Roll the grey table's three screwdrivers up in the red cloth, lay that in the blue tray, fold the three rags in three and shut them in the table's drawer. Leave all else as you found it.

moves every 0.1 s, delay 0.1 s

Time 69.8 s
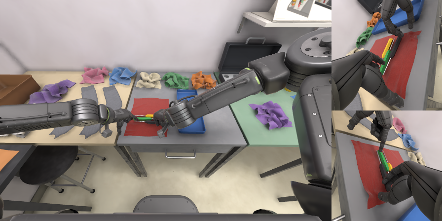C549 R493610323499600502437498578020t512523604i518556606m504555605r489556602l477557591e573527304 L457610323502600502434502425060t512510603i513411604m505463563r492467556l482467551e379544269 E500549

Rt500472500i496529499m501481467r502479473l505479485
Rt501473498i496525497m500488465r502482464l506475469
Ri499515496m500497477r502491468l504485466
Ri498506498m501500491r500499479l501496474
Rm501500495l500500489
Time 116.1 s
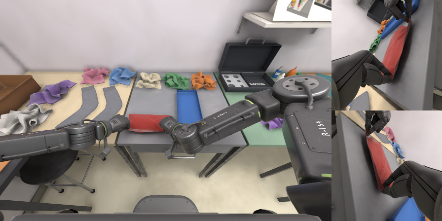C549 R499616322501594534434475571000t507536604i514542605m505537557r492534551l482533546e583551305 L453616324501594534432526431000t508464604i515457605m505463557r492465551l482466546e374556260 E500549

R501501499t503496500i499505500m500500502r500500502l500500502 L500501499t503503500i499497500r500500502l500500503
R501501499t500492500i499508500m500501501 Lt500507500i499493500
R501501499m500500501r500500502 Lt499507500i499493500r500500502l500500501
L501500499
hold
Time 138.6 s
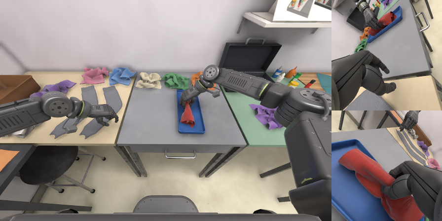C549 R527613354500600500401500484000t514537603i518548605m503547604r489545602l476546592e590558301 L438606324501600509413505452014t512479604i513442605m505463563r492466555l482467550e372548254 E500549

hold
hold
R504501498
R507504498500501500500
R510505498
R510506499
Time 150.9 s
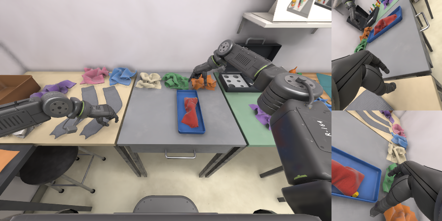C549 R542596385500600499407501536055t513492604i512584605m505536563r492534555l482532551e578551307 L438606324501600509413505452014t512479604i513442605m505463563r492466555l482467550e372548254 E500549

R500506498499502500500t500508502i500495501m500500499r500499500
R500505498499502500500t500520501i501484500m500500498r500500499l500501498
R500505498499502500500t500499499i500501499m500500501r500500501l500500501
R500505498499502500500t500495498i500506498m500500501
R500506498499502500500t500491498i500511498
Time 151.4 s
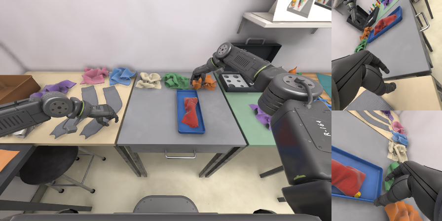C549 R542599385500600498408501539028t513511607i513566608m505537561r492534554l482533549e578551307 L438606324501600509413505452014t512479604i513442605m505463563r492466555l482467550e372548254 E500549

R500506497499502500500i500502499
R500506497499502500500t500504499
R500506497499502500500t500507500i500496500
R500505498499503500500t500509500i500496500
R500505498t500503500i500496500
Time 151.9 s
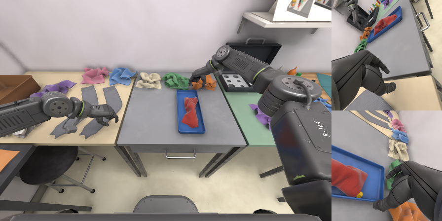C549 R541601385501600496409502542039t513505605i513575606m505537562r492533556l482532550e578552307 L438606324501600509413505452014t512479604i513442605m505463563r492466555l482467550e372548254 E500549

R500505498500502500500t500504500i500494500
R500506498499502500500t500501500i500496500
R500506498499502500500t500504500i500494500
R500506498499502500500i500495500
R500506498499502500500t500505500i500495500
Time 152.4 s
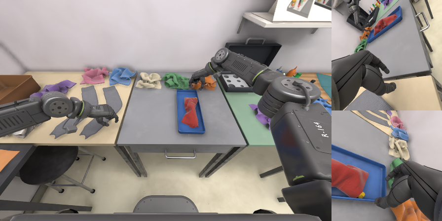C549 R541604384500600495410503544029t513510605i513568606m505537562r492533556l482532550e578553306 L438606324500600509413505452014t512479604i513442605m505463563r492466555l482467550e372548254 E500549

R501506498499502500500i500495500
R500505498499502500500t500506500i500494500
R500505498499502500500i500494500
R500505498499502500500t500505500i500494500
R500506498499502500500t500506500i500494500
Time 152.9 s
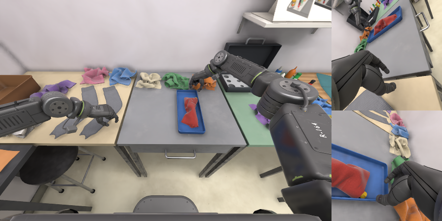C549 R541606384500600493412504547018t513517605i513560606m505537562r492533556l482532550e578554306 L438606324501600509413505452014t512479604i513442605m505463563r492466555l482467550e372548254 E500549

R500506498499502500500t500506500i500494500
R500506497499502500500t500506500i500494500
R500505497500502500500t500506500i501493500
R500505497500502500500t500506500
R500505498500502500500t500506498i501493498
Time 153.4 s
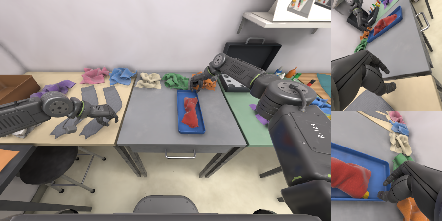C549 R541609384500600492413504549006t513525605i513551606m505537562r492533556l482532550e579556306 L438606324501600509413505452014t512479604i513442605m505463563r492466555l482467550e372548254 E500549

R500504498499502500500t501516495i502484494m500500498r500500498l501501498
Rt500502500i499500500m500500501r500501500l501500500
Rm500500501
Rm500500501r500500501l500500501
hold
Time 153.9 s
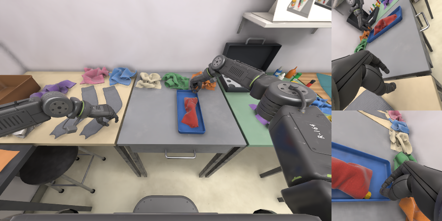C549 R541611383500600491414505551000t513532604i514545605m505536562r492534555l482533550e579556306 L438606324501600509413505452014t512479604i513442605m505463563r492466555l482467550e372548254 E500549

Ri500501500
R501501498
R501505497
R501509496
R501511496
R501512496
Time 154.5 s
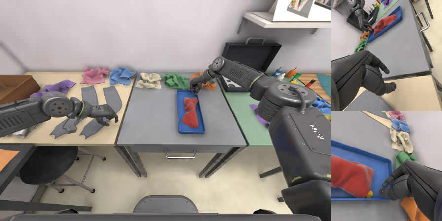C549 R541612383500600491414505551000t513531605i514548605m505537562r492534556l482533550e579557306 L438606324501600509413505452014t512479604i513442605m505463563r492466555l482467550e372548254 E500549

R502512495
R501510495
R501506496
hold
hold
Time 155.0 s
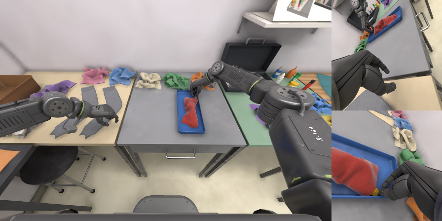C549 R541617382500600491414505551000t513531605i514548605m505537562r492534556l482533550e580559305 L438606324500600509413505452014t512479604i513442605m505463563r492466555l482467550e372548254 E500549

hold
R500499497
R500499495e503497499
R499499494e503496500
R499499494
R498499493
R498499493
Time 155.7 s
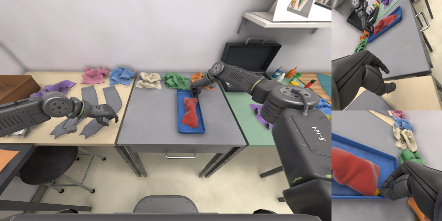C549 R541617380500600491414505551000t513531605i514548605m505537562r492534556l482533550e582558305 L438606324501600509413505452014t512479604i513442605m505463563r492466555l482467550e372548254 E500549

R498499493
R499499493
R499499493
R499499494
R499499495
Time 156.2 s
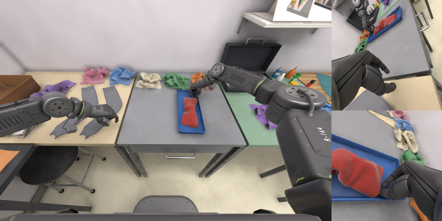C549 R540617378500600491414505551000t513531605i514548605m505537562r492534556l482533550e585557304 L438606324501600509413505452014t512479604i513442605m505463563r492466555l482467550e372548254 E500549

hold
hold
hold
hold
hold
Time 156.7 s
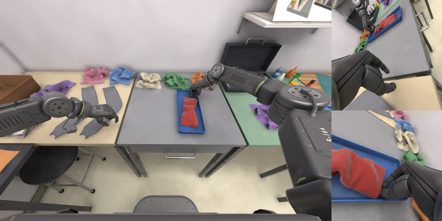C549 R539617377500600491414505551000t513531605i514548605m505537562r492534556l482533550e586557303 L438606324501600509413505452014t512479604i513442605m505463563r492466555l482467550e372548254 E500549

hold
hold
hold
R501498504
R502497509t500499500i500501500
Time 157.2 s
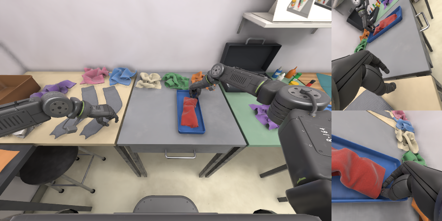C549 R539617377500600491414505551000t513531605i514548605m505537562r492534556l482533550e586557303 L438606324501600509413505452014t512479604i513442605m505463563r492466555l482467550e372548254 E500549

R502494510
R503491508t500498500i500503500
R504483505t500498500
R505475503t500498500
R507471502502503501500t500497500i499503500
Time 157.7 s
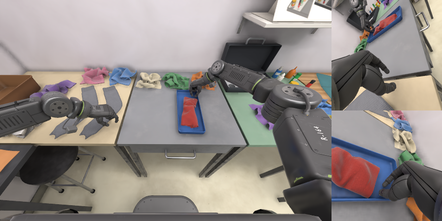C549 R540614381500600491414505551001t513529605i514550605m505537562r492534556l482533550e582557305 L438606324501600509413505452014t512479604i513442605m505463563r492466555l482467550e372548254 E500549

R508471502503507501500
R510473502505513502500t500496500i499504500e520483492
R511474502506517502500t500498500i500502500e522480489
R514476503507520503500t500495500i500505500
R514478503508521504500t500498500i500502500
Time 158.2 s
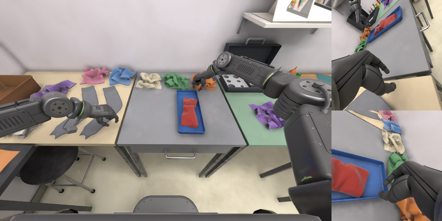C549 R543603382498600495421501561007t513525605i513553605m505537562r492534556l482533550e588551302 L438607324501600509413505452014t512479604i513442605m505463563r492466555l482467550e372548254 E500549

R515480504508521504500t500495500i499506500
R516481504507521504500t500498500i499502500
R516483505507520503500t500495500i500505500
R516485505507519503500t500498500i500501500
R516488506507518503500t500495500i500505500
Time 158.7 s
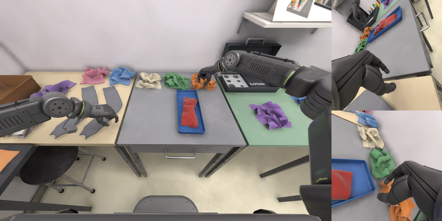C549 R549595385493600507442491581014t512521605i512558605m505537562r492534556l482533550e597544296 L438606324501600509413505452014t512479604i513442605m505463563r492466555l482467550e372548254 E500549

R515490505506516503500e505486494
R511493503504511502500
hold
R502498500
hold
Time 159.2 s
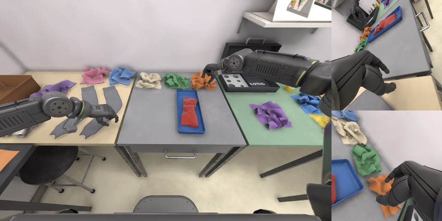C549 R554591387492598516459483590021t512516605i513563605m505537562r492534556l482533550e599539294 L438606325500600509413505452014t512479604i513442605m505463563r492466555l482467550e372548254 E500549

hold
hold
L501494513502497500500t500501500i500499500
L501489528503495500500t500502500i500497500
L501485542505493499500
L501484548506493499500t501503500i500497500e513487532
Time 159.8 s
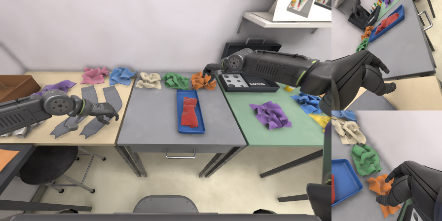C549 R554591388493598516459483590021t512516605i512563605m505537562r492534556l482533550e599539294 L439605328500600510414505450015t512480604i513441605m505463563r492466555l482467550e373548256 E500549

L501485552506492499500
L501486554507491499500t500503500i500498500
L501490557507491499500
L502494559508491498500
L504497560508492498500e524497538
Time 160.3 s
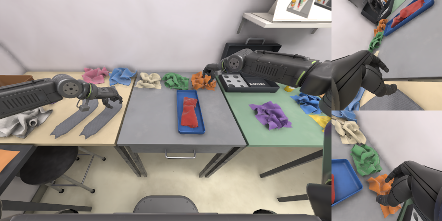C549 R554592387493599516459483590021t512516605i512563605m505537562r492534556l482533550e599539294 L439600349500598517420511441021t513484604i513438605m505463563r492466555l482467550e378544269 E500549

L506500560509493498500e527499539
L508502560509493498500
L509504558509493498500i500499500
L511506556509494499500
L512508553508494499500
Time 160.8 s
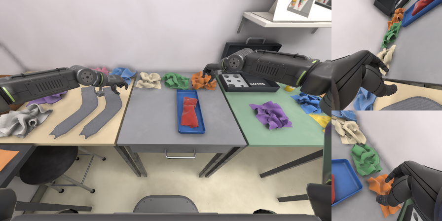C549 R554591387493598516459483590021t512516605i512563605m505537562r492534556l482533550e599539293 L441599374501596528426519435021t512484604i513437605m505463563r492466555l482467550e388544284 E500549

L512510550508495499500
L512511545507495498500
L508509531
hold
L501501505502499500500
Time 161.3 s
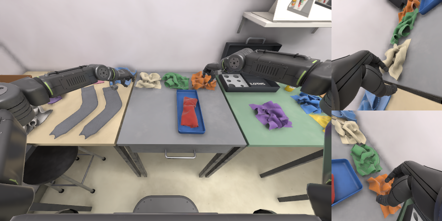C549 R554591387493599516459483590021t512516605i512563605m505537562r492534556l482533550e599538293 L445603394501593536431527432022t512484604i513436605m505463563r492466555l482467550e401551296 E500549

L500499500
hold
hold
B504500500
B513500500
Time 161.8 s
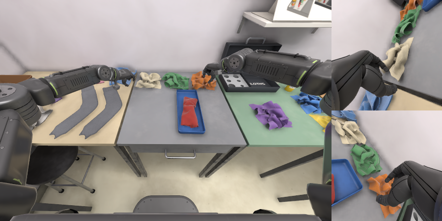C549 R554591387493598516459483590021t512516605i512563605m505537562r492534556l482533550e599539293 L446604395501593537432528432022t512484604i513436605m505463563r492466555l482467550e402552297 E500549

B525500499
B533499499
B534499499
B525500500
hold
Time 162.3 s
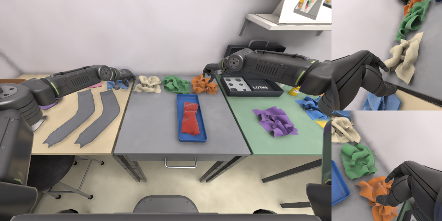C549 R554592387493599515459483590021t512516605i512563605m505537562r492534556l482533550e599539293 L446604396501593537432528432022t512484604i513436605m505463563r492466555l482467550e403552296 E500549

hold
hold
hold
hold
hold
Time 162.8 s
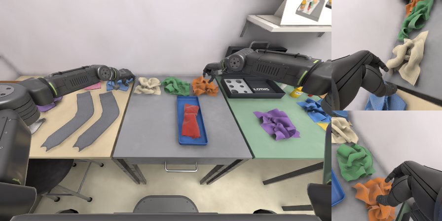C548 R554591387493598516459482590021t512516605i512563605m505537562r492534556l482533550e599539294 L446603396501593538432528432022t512484604i513436605m505463563r492466555l482467550e402552298 E500549

hold
hold
hold
hold
hold
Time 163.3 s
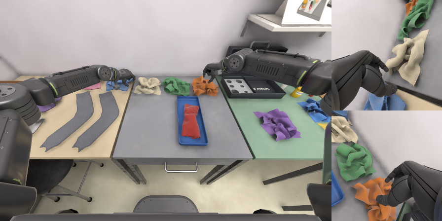C549 R554591387493598516459483590021t512516605i512563605m505537562r492534556l482533550e599539293 L446604395501593538432528432022t512484604i513436605m505463563r492466555l482467550e402552297 E500549

hold
hold
L502503497496496499500
L503507495492492498500t500494500i500505500m500500499
L505510494489488497500t500499500i500501500
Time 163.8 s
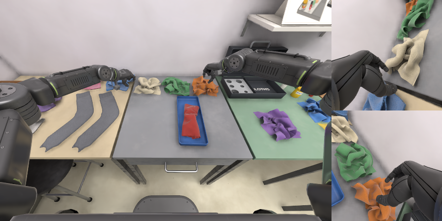C549 R554591387493598516459483590021t512516605i512563605m505537562r492534556l482533550e599539293 L446604395501593536433527430022t512484604i513436605m505463563r492466555l482467550e402552297 E500549

L505512493487486497500t501492499i501508499r500500499
L505512494486485497500t500502500i500499500r500500501
L504513495485484496500t500501500m500500501r500500501
L503513496484484496500t500503501i499498501r500500501
L502513498484484496500
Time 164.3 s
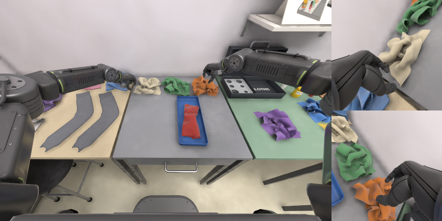C549 R554591387493598516459483590021t512516605i512563605m505537562r492534556l482533550e599539293 L448610393500598517450515415018t513481604i513439605m505464562r492466556l482467550e407547300 E500549

L502513498488489497500
L501513498
L500512498
L499511499500499500500
L500509499
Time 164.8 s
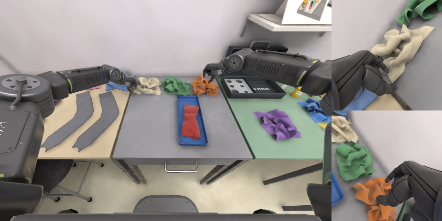C549 R554591387493598516459483590021t512516605i512563605m505537562r492534556l482533550e599538293 L448615392502600505461505408018t513482605i513439606m505464563r492466556l482467550e412549302 E500549

L500508498
L500505498
hold
hold
L500500499
hold
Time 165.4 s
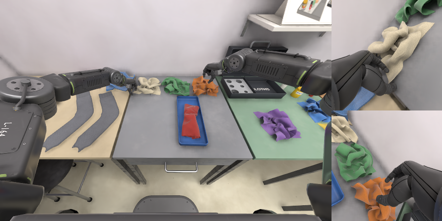C549 R554591387492598516459483590021t512516605i512563605m505537562r492534556l482533550e599539293 L448618392502600505461505408018t513482605i513439606m505464563r492466556l482467550e412551303 E500549

hold
Lt500496499i501505499r500500499
Lt500491498i501510498m500500498r500500498l500500499
L501500499t501487497i502513497m500500497r500500497l500500498
Lt501486497i501512497l501500498
Lt501489497i501509497m500500497r500500497l501500498
Lt500493498i500506498m500500497l501500498
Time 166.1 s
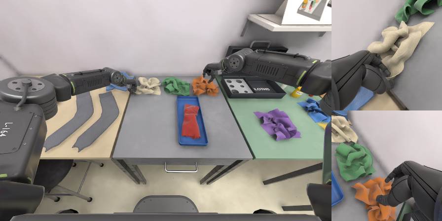C549 R554591387492599516459483590021t512516605i512563605m505537562r492534556l482533550e599539293 L448618392502600505461505408001t514471602i514451603m505464560r492466553l482467548e412551303 E500549

Lt500497500i500503500r500500498
Lt500496499i501505499m500500497r500500498l500500498
Lt500494499i501506499r500500498l500500498
L501499499t500493498i501507498m500500497r500500498
Lr500499498l500499498
Lt500492497i501508497
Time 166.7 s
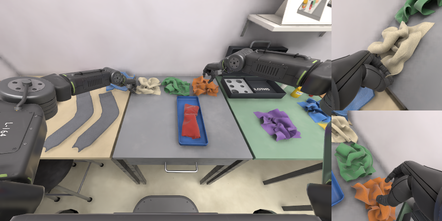C549 R554591387492598516459483590021t512516605i512563605m505537562r492534556l482533550e599538293 L448618392502600505461505408000t514466602i514455603m505463555r492467550l482467545e412551303 E500549

L501500498m500499498
Lr499499499l500499499
Lt501491497
hold
Lr500499499
L501500499i501508497
Lr500499499
hold
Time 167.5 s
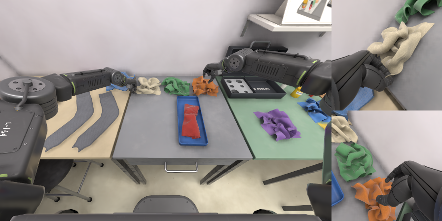C549 R554591387492598516459483590021t512516605i512563605m505537562r492534556l482533550e599539293 L449618392502600505461505408000t513466603i514456603m505462553r491465547l482465543e413551303 E500549

Lt501490497
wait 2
Lt501490496i501509496
hold
R500498498e498500502 L501493498e502493501
R499497497 L503482496501500500500
R499496494 L505471494502500499500
R499494492 L506465492503500499500
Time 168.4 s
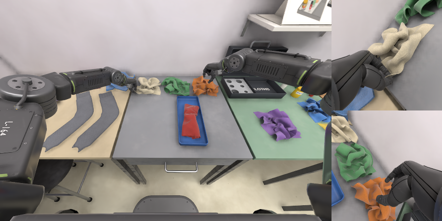C549 R554591387493599515459483590021t512516605i512563605m505537562r492534556l482533550e599538293 L449617392502600505461506408000t513466603i514456603m505462553r491464547l482465543e413549303 E500549

R499494490501499501500 L506462490504500498500
R498494488503497501500 L507460489506501497500
R498494486504496502500 L507458488508501496500
R497494483505494503500 L508457487509502496500
R497494480506494503500 L508456487510502496500e482484485
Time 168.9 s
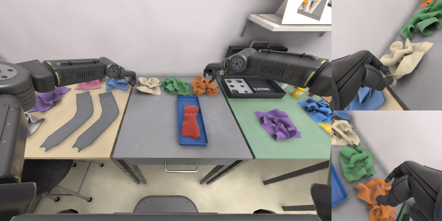C549 R554589384491598518458480588021t512516605i512563605m505537562r492534556l482533550e602537290 L452602389505599512461513409000t513466603i514456603m505462552r491464547l482465543e408539299 E500549

R497494478506493503500 L509455486510502495500e482485484
R496494476506493503500 L509454485511502495500e483485484
R496495474506493504500 L509454484511502494500e484484483
R496495473506493504500 L509454482511503495500e484486482
R496495473507493504500 L509454481511503494500e484488482
